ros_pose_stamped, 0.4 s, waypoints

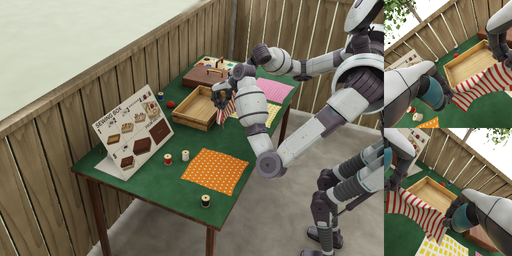R 676 -51 178, -1 -1 -100, 100 -1 -1, 0, tips 26 55 152, 30 73 153, 10 62 155. L 686 143 177, 0 0 -100, -100 0 0, 0, tips 18 -45 152, 29 -54 152, 11 -60 154. Base. Camera 118 1625 1158, 36 -73 -58, -89 -45 1
right_pose: {position: {x: 0.6763, y: -0.0511, z: 0.1777}, orientation: {x: 0.709, y: 0.705, z: -0.006, w: 0.002}}
right_gripper: {position: 0.0000}
right_thumb: {thumb_x: 0.0264, thumb_y: 0.0547, thumb_z: 0.1524}
right_index: {index_x: 0.0298, index_y: 0.0729, index_z: 0.1527}
right_middle: {middle_x: 0.0103, middle_y: 0.0619, middle_z: 0.1551}
left_pose: {position: {x: 0.6863, y: 0.1434, z: 0.1774}, orientation: {x: 0.707, y: -0.707, z: 0.000, w: 0.003}}
left_gripper: {position: 0.0000}
left_thumb: {thumb_x: 0.0179, thumb_y: -0.0451, thumb_z: 0.1516}
left_index: {index_x: 0.0295, index_y: -0.0536, index_z: 0.1517}
left_middle: {middle_x: 0.0106, middle_y: -0.0601, middle_z: 0.1543}
base: {forward: 0.0000, left: 0.0000, turn_left: 0.000}

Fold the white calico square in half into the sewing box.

right_pose: {position: {x: 0.6860, y: -0.0809, z: 0.1606}, orientation: {x: 0.709, y: 0.705, z: -0.006, w: 0.001}}
right_thumb: {thumb_x: 0.0267, thumb_y: 0.0882, thumb_z: 0.1354}
right_index: {index_x: 0.0289, index_y: 0.0560, index_z: 0.1462}
right_middle: {middle_x: 0.0074, middle_y: 0.0484, middle_z: 0.1472}
left_pose: {position: {x: 0.6966, y: 0.1147, z: 0.1614}, orientation: {x: 0.707, y: -0.707, z: 0.001, w: -0.001}}
left_thumb: {thumb_x: 0.0261, thumb_y: -0.0767, thumb_z: 0.1382}
left_index: {index_x: 0.0284, index_y: -0.0362, index_z: 0.1423}
left_middle: {middle_x: 0.0073, middle_y: -0.0493, middle_z: 0.1478}
base: {forward: 0.0000, left: -0.0001, turn_left: 0.000}
